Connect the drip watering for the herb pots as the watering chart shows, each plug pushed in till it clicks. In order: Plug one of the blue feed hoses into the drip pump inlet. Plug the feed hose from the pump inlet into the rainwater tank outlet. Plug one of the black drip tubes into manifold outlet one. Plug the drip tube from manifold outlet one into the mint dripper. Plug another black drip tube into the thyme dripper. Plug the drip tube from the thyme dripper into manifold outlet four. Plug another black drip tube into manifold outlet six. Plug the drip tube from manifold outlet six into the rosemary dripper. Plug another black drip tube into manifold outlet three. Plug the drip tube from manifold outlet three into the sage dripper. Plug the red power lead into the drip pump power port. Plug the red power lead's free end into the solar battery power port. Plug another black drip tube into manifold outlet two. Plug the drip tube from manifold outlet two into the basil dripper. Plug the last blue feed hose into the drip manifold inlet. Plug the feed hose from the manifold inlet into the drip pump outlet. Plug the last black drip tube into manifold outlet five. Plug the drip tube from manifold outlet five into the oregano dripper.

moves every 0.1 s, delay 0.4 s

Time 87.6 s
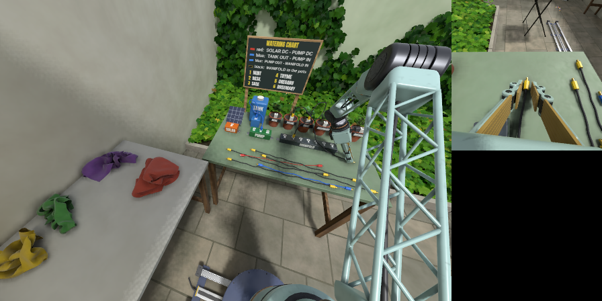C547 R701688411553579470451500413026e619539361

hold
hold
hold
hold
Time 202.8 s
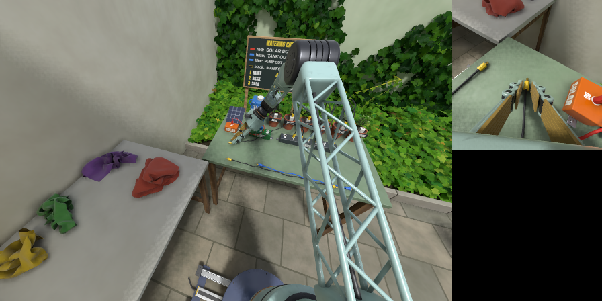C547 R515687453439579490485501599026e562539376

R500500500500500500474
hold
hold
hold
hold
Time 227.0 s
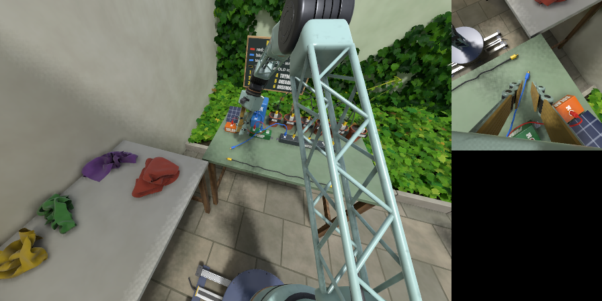C547 R523659446475595483445500583026e548513363

R494526495496504508500
R492536494493507512500
R490538492492508515500
R491541493492508516500
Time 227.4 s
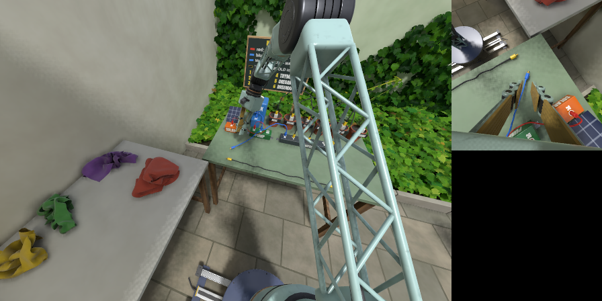C547 R523659446474595483445500584026e548513363

R492540494493508516500
R492532495495506511500
R495524496498504506500
R496515497500502503500
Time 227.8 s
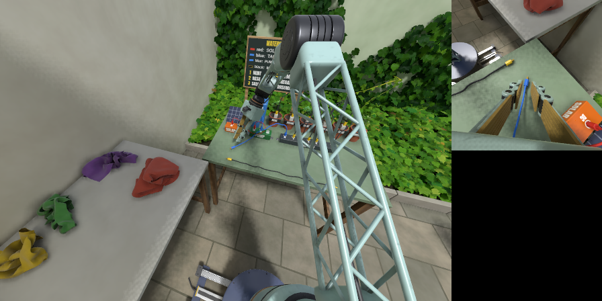C547 R519677443454586476454501589026e556529372

R498509499
R499504500
hold
hold
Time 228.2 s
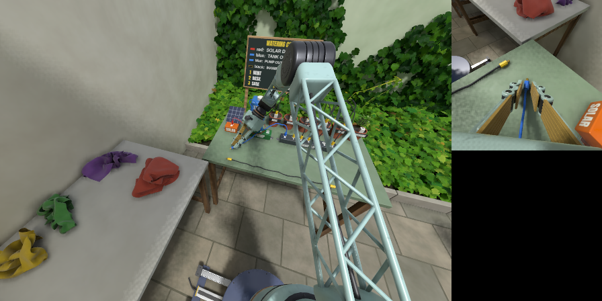C547 R517687441444579475460501591026e560539376

R500500500500500500490
R500500500500500500490
R500501500500500500476
hold
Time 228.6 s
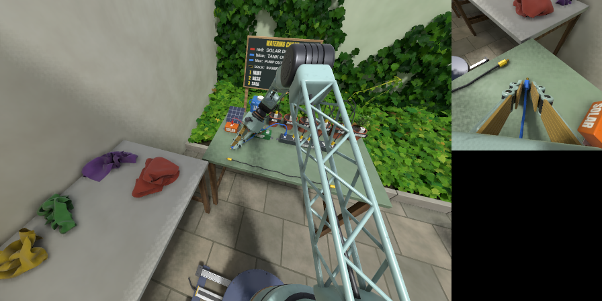C547 R516688441444579475460500592026e560540376

R500500500
hold
hold
hold
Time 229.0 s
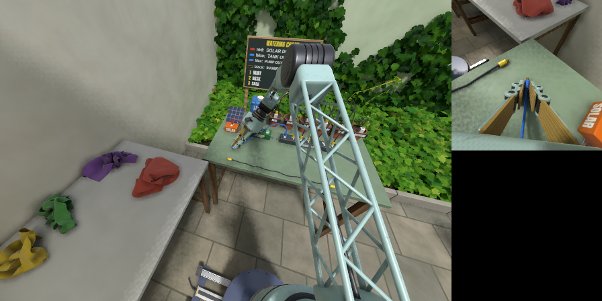C547 R516688441444579475460500592015e560541376

R501490501500500497500
R503480501500500494500
R508474498501500488500
R513476496501500483500
R517479492502500480500
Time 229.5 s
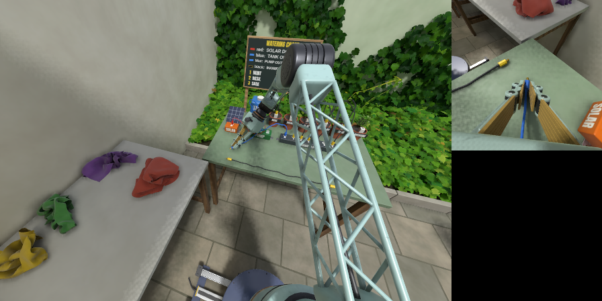C547 R516688441444579475460500592014e560539376

R519482491503500479500
R519485490504500480500
R520486490505499480500
R521488489507498480500
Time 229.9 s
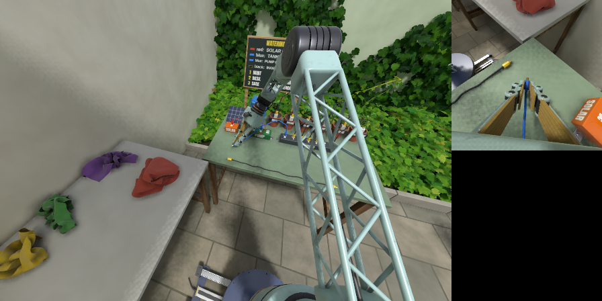C547 R521678440458588478462505592014e554524369

R521488488508498480500
R522488488509497481500
R523489487510496482500
R525489485511496483500
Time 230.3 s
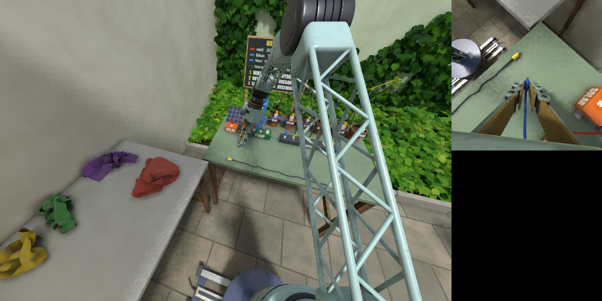C547 R529672436482597485464508593014e547509360

R527489485511495484500
R528490486510494486500
R529491488509493488500
R529491492508492489500
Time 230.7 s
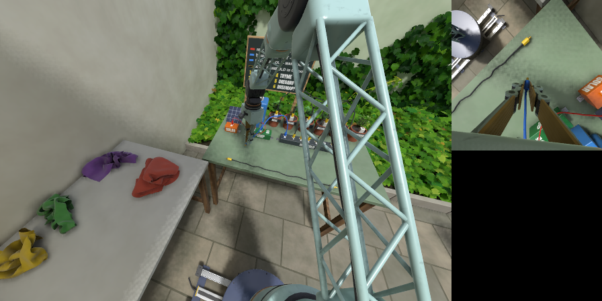C547 R539667431506600500462503592014e541495349

R531491498507492489500
R532491507507492489500
R531491521506491488500
R527492534506490486500
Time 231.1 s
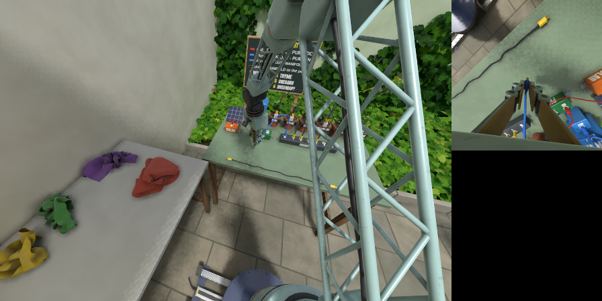C547 R551663425522596517453496588014e541486341

R519495543506490484500
R512495545508490483500
R509496544510491484500
R509498543512491485500
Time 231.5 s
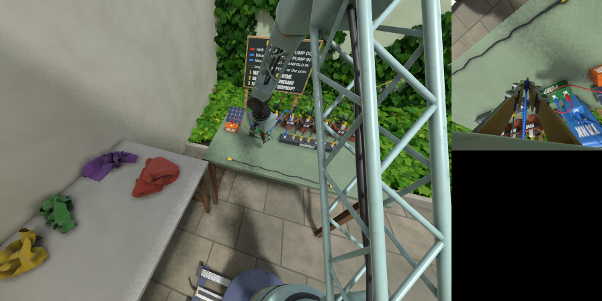C547 R564659431532590529440496580014e543486341

R509500539514490487500
R509502536514490489500
R510509534514490491500
R510517532513490493500
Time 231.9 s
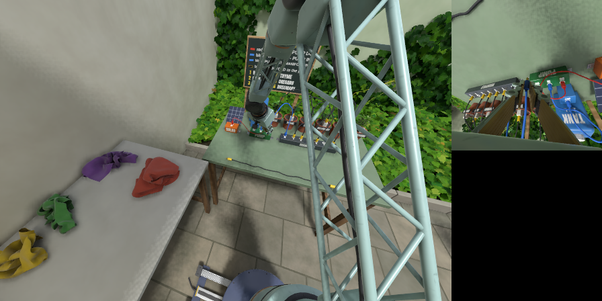C547 R570658449545579541430503571014e539495348

R508521523510493496500
R505520511
R503515504
R502509502
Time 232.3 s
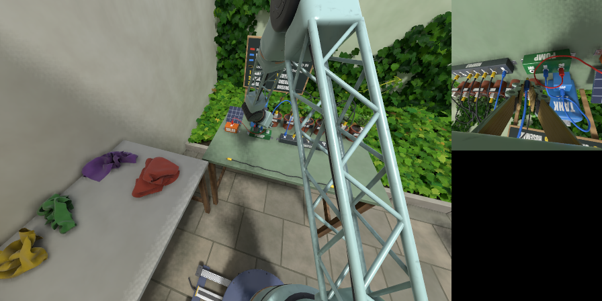C547 R574660464549564560422502562014e540506357

R501505501
hold
R500502500
hold
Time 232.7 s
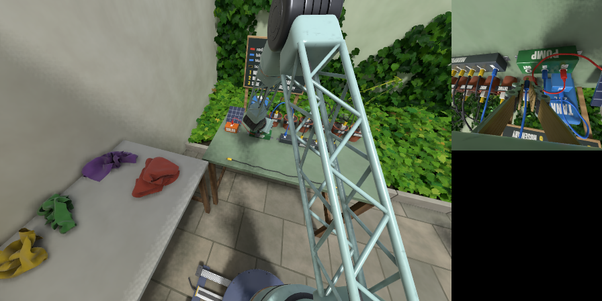C547 R576667469548558566419500559014e541512361

hold
hold
R501501500493500505500
R500502500488500508500
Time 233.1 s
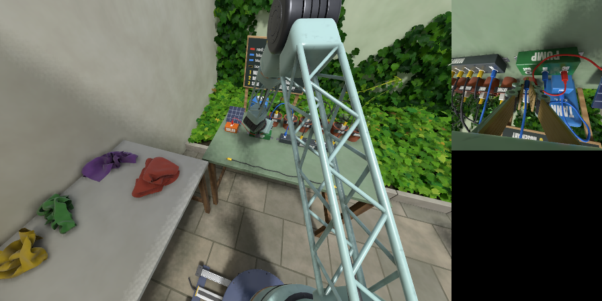C547 R576668469548558566419500559014e541513362

R499502500490499508500
R499504501
R501507500
R500508500
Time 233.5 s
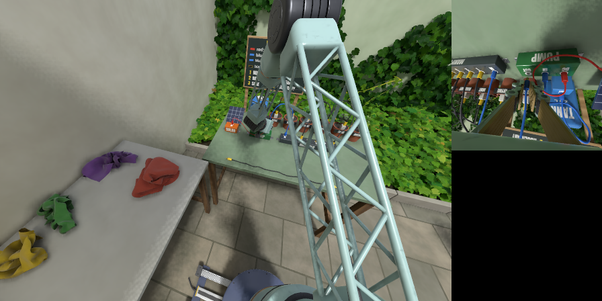C547 R577669469547561564419500559014e542512361

R500508500
R500509500
R500511500
R500514500
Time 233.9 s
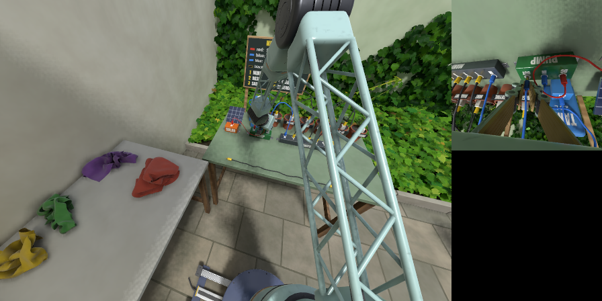C547 R576671469542570558419500558014e545510360

R500515500
R500516499
hold
hold
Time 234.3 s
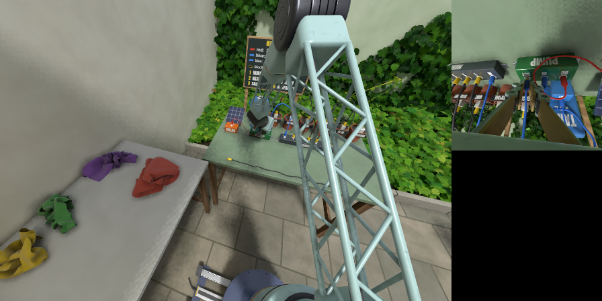C547 R576672470543568560419500558014e544512362

hold
R500506499
hold
hold
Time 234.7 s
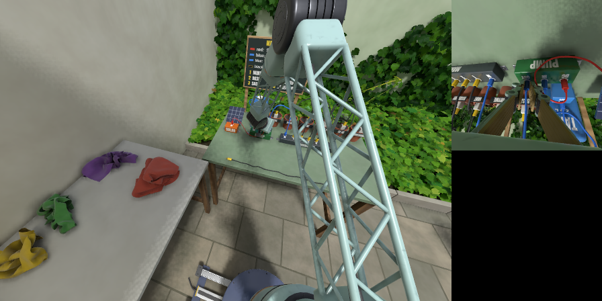C547 R576674470542568560418500558014e544513363

hold
hold
R499507498
R499508498
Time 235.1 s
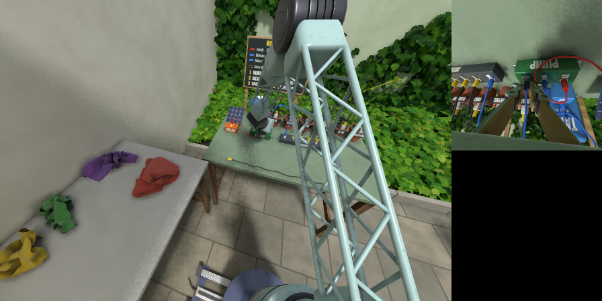C547 R576675470542568560418499558014e544513363

hold
R499508498
R499508498499500501500
hold
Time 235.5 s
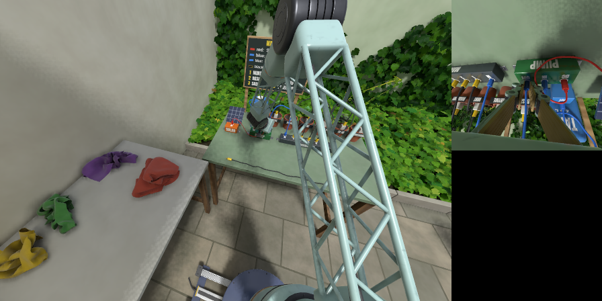C547 R576675470542568560418499558014e544514363

hold
hold
hold
R499504498
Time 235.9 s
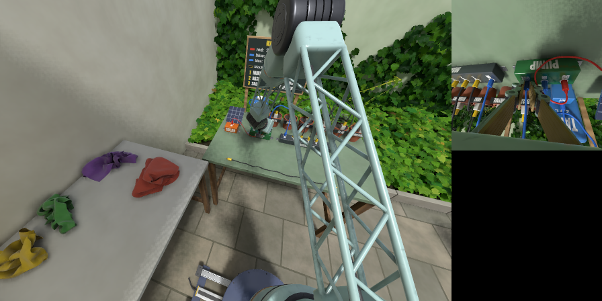C547 R576675470542568560419499558014e544514363

R500501498498500501514
R499501498499500501511
hold
hold
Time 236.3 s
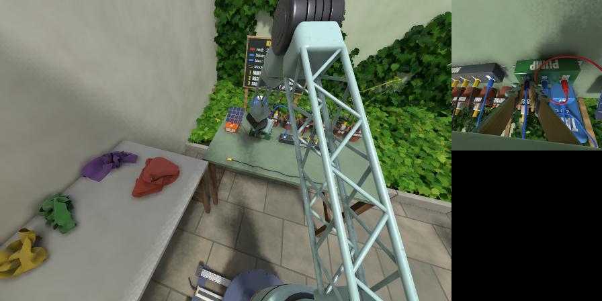C547 R576675470543568560419500558014e544514363

hold
hold
hold
hold
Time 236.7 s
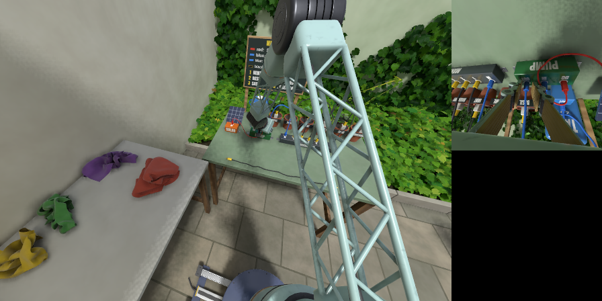C547 R576675469542569559419500559026e544513363

hold
R495490493
R491479485499499500500
R490469477494495498500
R494468474488491496500
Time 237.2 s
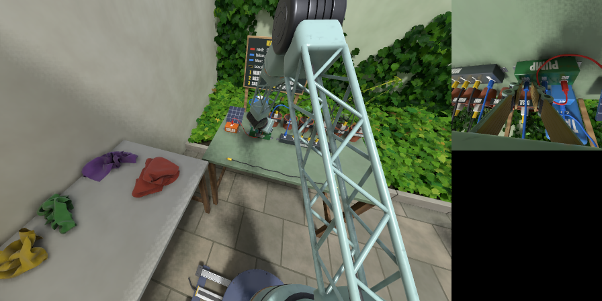C547 R576675469542569558419500559026e544513363

R502470471486489496500
R510476469485489496500
R516485469484490496500
R517490469484490496500
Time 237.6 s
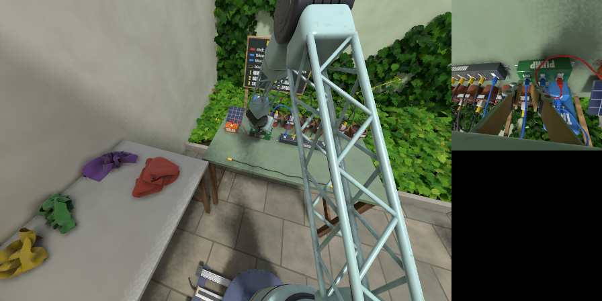C547 R573666462541571557416505554026e543501353

R517494470485490496500
R518497471485490496500
R516499471485490496500
R516499472485490496500
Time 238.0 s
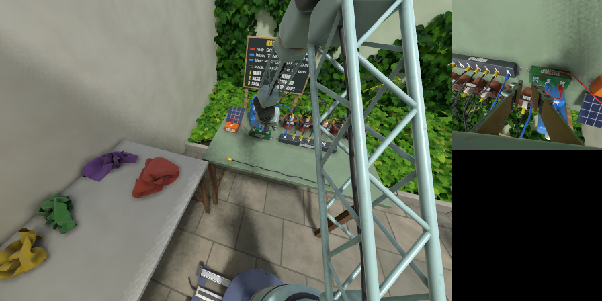C547 R577656449537579548409520537026e549489344

R515500471485489496500
R515502471484489496500
R516502472484489496500
R515502472484489495500
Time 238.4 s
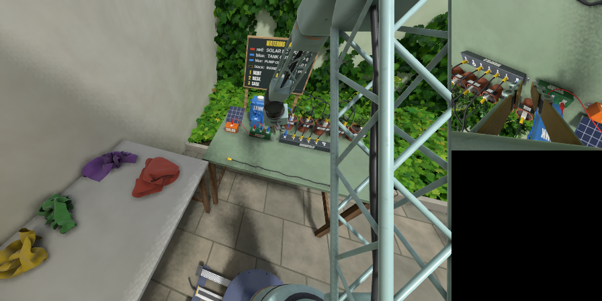C547 R583655438535585539407530519026e553484339

R514501472484489495500
R514501473484489495500
R516502474484489495500
R515502473484490495500
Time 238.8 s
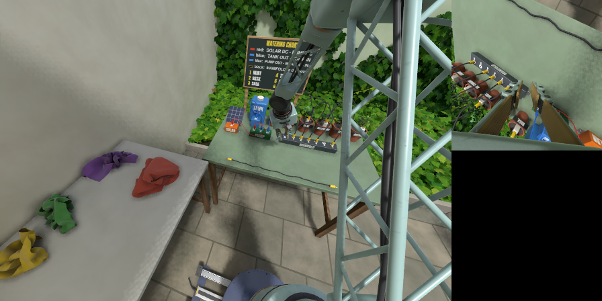C547 R591655424535590525408538493026e558481336

R515502474484490495500
R516502474484489495500
R516503475485489495500
R516503474485489495500
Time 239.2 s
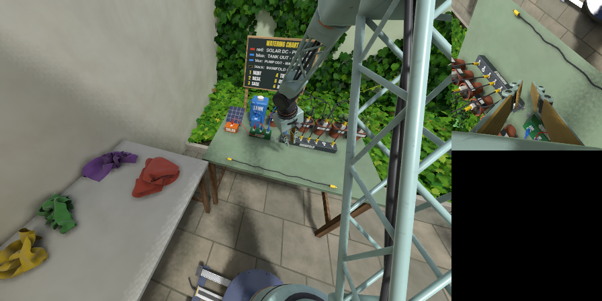C547 R597655413538592512414540469026e560481335

R517503475484489495500
R518503475484489495500
R519503475485489495500
R519502475485489494500
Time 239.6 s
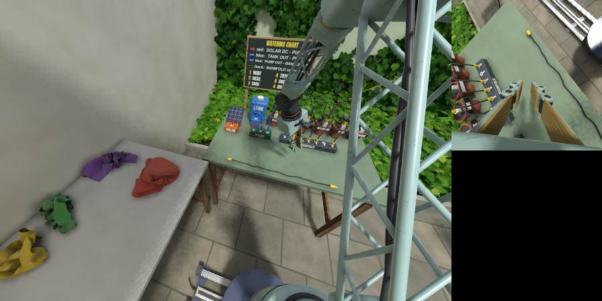C547 R603655402543590500424537447026e562482336

R520503474484489494500
R520504474484489494500
R521506473485489494500
R521508473485488494500
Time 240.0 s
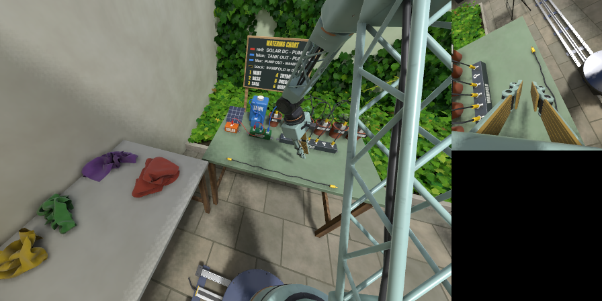C547 R611656391550586489437528427026e563484338

R522513473485488494500
R521519475486489495500
R516522482489493496500
R510521491494496497500
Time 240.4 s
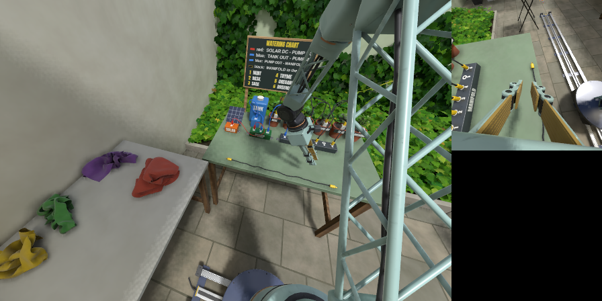C547 R619658381557580482450516415026e565486341

R505517497
R503511499
R501505500
hold
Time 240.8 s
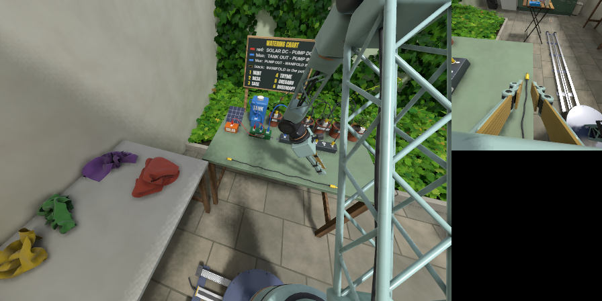C547 R627665371565572477465502406026e567494348

R500501499
hold
R500501500
hold
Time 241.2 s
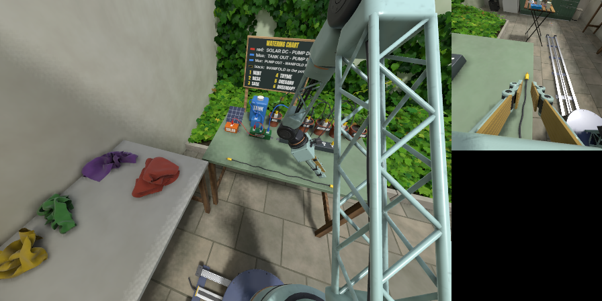C547 R629670370567571476466500406026e568499352

R501501500
R509506497499500498500
R518512494498500495500
R527519491497500491500
R532522488496499488500
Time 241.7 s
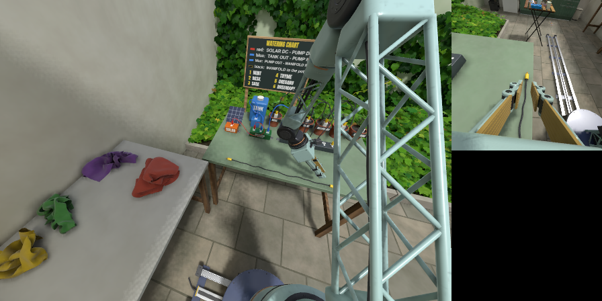C547 R629670370567571476466500406026e568499352

R531525489496499488500
R526525492497499489500
R517521495498499493500
R509517497499499496500
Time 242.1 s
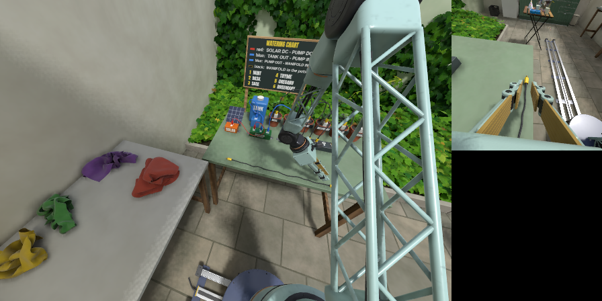C547 R638676367572564473466500406026e573511360

R503511498
R501507500
R501503500
hold
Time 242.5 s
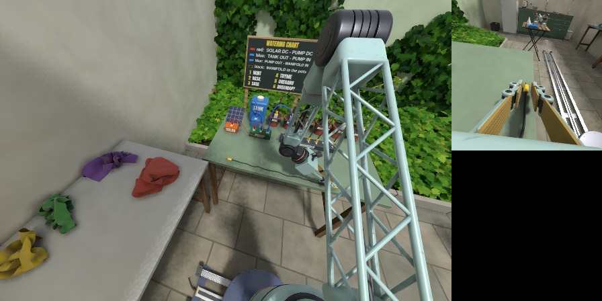C547 R647686363579554471466499406026e577524366

hold
R500500500500500500490
R500501500500500500490
R500501500500500500474
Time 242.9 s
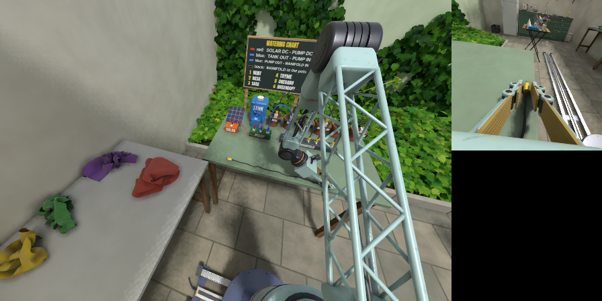C547 R648689363580553471466500406026e578528369

hold
R500500500
hold
hold
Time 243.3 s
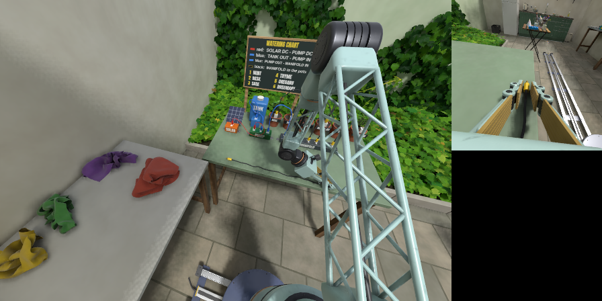C547 R648689363580553472466500406016e578528369

hold
hold
hold
R501489502502501502500
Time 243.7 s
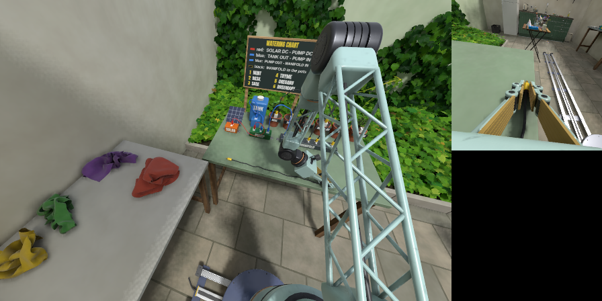C547 R648689363580553471466500406014e577528369

R503478506504502504500
R507472515508505508500
R511475525511507510500
R513479529512509511500
R514482530513508512500
R515485530513507512500
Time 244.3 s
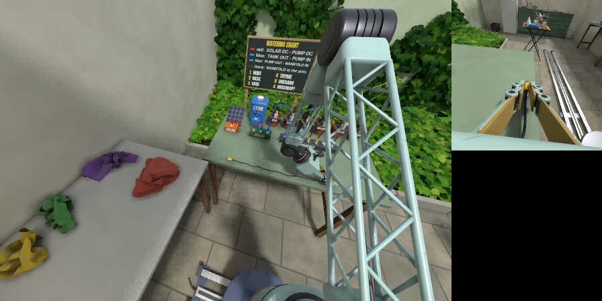C547 R650682366576559473464504407014e580517362

R515487529514507512500
R514489528514507511500
R514489527514507511500
R514489526514507512500
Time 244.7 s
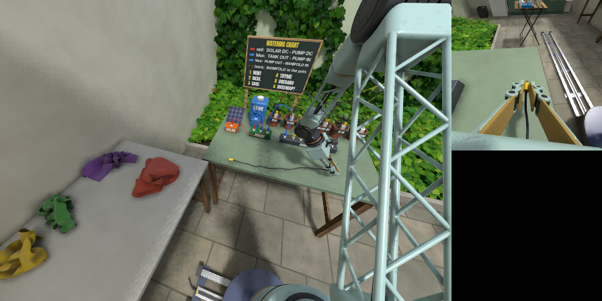C547 R655673379562574475450512414014e589504352

R514490525514507512500
R514491525515508512500
R514491524515508512500
R514491523514507512500
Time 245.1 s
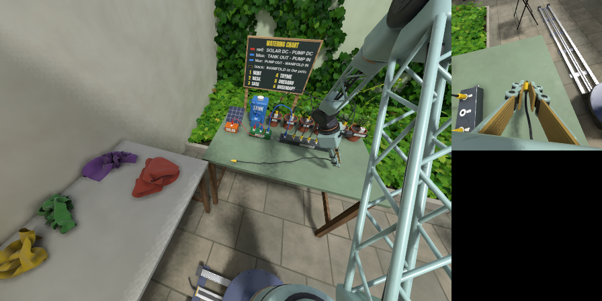C547 R661669390547587483438518424014e598497343

R514491524514507512500
R513492524515507512500
R513493523515508512500
R513493524515508512500
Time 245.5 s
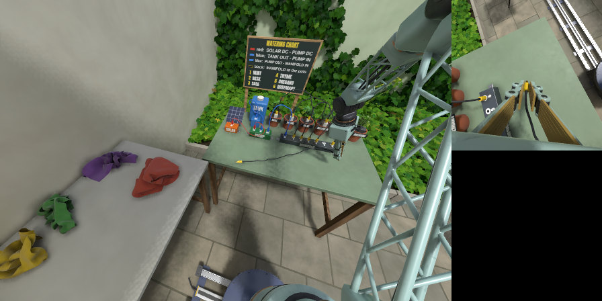C547 R666664400530595496426521436014e607494336

R512494525515507512500
R511495525515507512500
R509495525515508512500
R507496527515508512500
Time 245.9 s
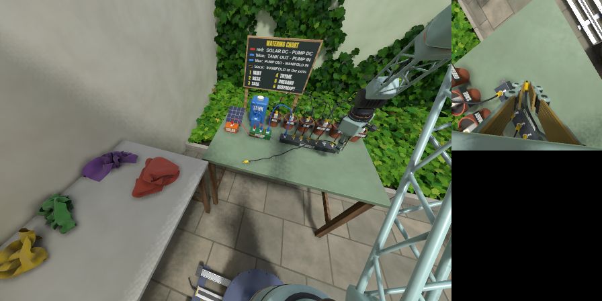C547 R672661411515598511416519449014e616494330

R505498527514508512500
R502501529515507512500
R499505529515507511500
R498514527515507511500
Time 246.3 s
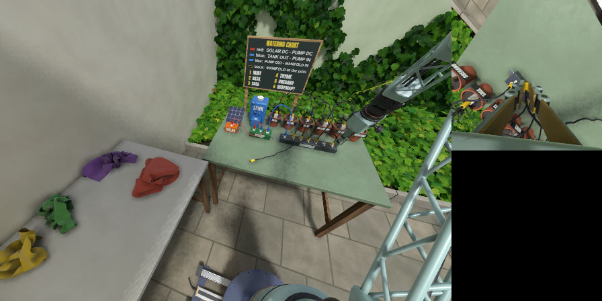C547 R675659421502596529408513463014e625496328

R498523525513507510500
R500525517509504506500
R499522509
R499514504
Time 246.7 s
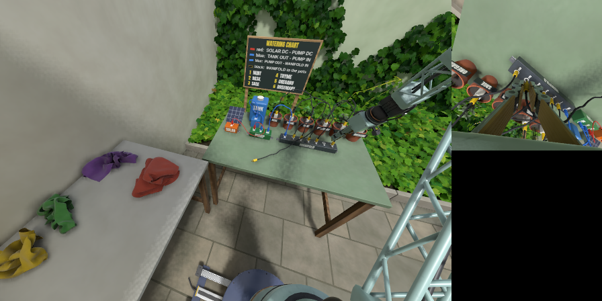C547 R675660432493590543404505473014e630500328

R499509503501501500500
R500504501
R500503500
hold
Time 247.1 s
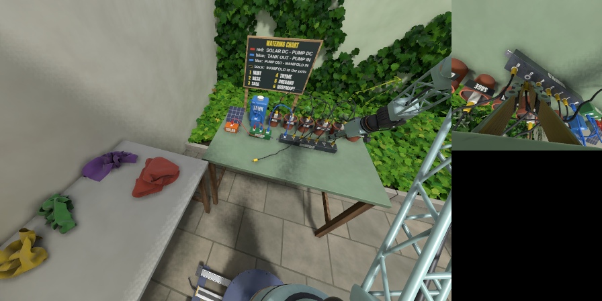C547 R675670438488584552402500478014e636510332

hold
R500500500
hold
hold
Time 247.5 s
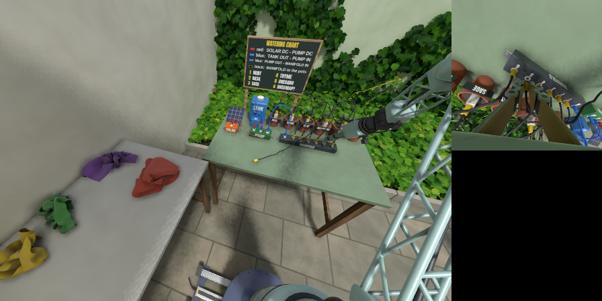C547 R675671439489584553402500479014e636511333

hold
hold
hold
hold
R500503500
